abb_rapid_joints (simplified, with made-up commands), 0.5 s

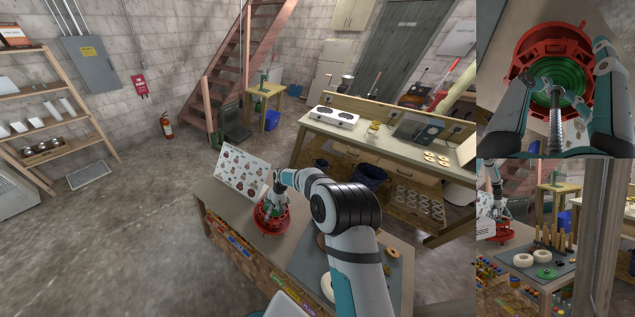R joints -42 50 84 0 46 -36, 518 415 161, -1 0 -100, 21 98 0, 28, tips 0 -21 146, 90 -29 145, 12 18 146, -14 18 147, -90 -29 145. Torso joints 799. Base. Camera 7 245 954, 57 49 -66, 65 -76 0
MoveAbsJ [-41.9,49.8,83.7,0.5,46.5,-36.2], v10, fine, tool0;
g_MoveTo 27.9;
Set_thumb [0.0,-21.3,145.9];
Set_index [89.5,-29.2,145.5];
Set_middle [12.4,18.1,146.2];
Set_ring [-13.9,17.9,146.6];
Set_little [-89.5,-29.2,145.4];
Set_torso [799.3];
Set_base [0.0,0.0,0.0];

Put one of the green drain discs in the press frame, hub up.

MoveAbsJ [-42.0,49.1,83.8,0.5,47.1,-36.2], v10, fine, tool0;
g_MoveTo 31.8;
Set_thumb [0.0,-23.5,145.9];
Set_index [90.1,-29.1,144.7];
Set_middle [13.0,19.3,146.4];
Set_ring [-15.2,20.2,147.1];
Set_little [-90.1,-29.1,144.7];
Set_base [-0.1,-0.1,0.0];
